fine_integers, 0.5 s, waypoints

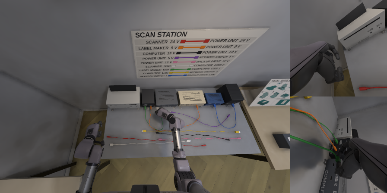R 462 -140 78, 65 -3 -76, 19 97 12, 4, tips 14 34 108, 22 60 109, 5 45 62, -12 43 55, -28 40 51. L 293 333 167, 10 2 -99, -98 -19 -10, 13, tips 16 -27 108, 23 -66 109, 5 -43 74, -11 -40 66, -27 -38 59. Base. Head 0 66. Camera 220 0 934, 41 0 -91, 0 -100 0
46184,-13952,7832,2915,24141,648,359,1391,3401,10844,2204,5979,10943,500,4540,6205,-1179,4294,5536,-2781,4043,5075,29285,33329,16709,-23666,19428,-1000,1292,1555,-2689,10806,2264,-6617,10933,500,-4346,7429,-1132,-4020,6559,-2711,-3789,5927,0,0,0,-17,11519

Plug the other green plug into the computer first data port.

47029,-13375,7870,2333,23876,1136,36,1793,4600,10248,2103,4778,10349,500,4540,6105,-1179,4394,5436,-2781,4143,4975,29298,33380,16674,-23668,19433,-1000,1253,1479,-2704,10809,2237,-6624,10928,500,-4334,7379,-1150,-4017,6568,-2718,-3787,5934,5,-65,-1,-12,11519
